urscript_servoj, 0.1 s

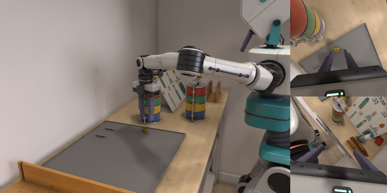R joints 127 76 -46 132 -35 115 26, 198 -265 1198, 34 20 -92, 78 -61 15, 128. L joints 113 48 -118 84 -73 82 -72, 519 328 948, -1 0 -100, -98 20 1, 45. Torso joints 345. Base. Camera -54 1204 1376, 53 -80 -30, -84 -55 -2
servoj([2.2104, 1.3300, -0.8020, 2.3077, -0.6132, 2.0088, 0.4539]) # right
rq_move(0) # right
servoj([1.9725, 0.8456, -2.0642, 1.4612, -1.2811, 1.4289, -1.2489]) # left
rq_move(164) # left
set_torso([0.345])
set_base([0.000, 0.000, 0.0000])

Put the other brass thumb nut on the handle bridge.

servoj([2.2108, 1.3306, -0.8016, 2.3066, -0.6117, 2.0099, 0.4540]) # right
servoj([1.9203, 0.8268, -2.0780, 1.4378, -1.2980, 1.3616, -1.2490]) # left
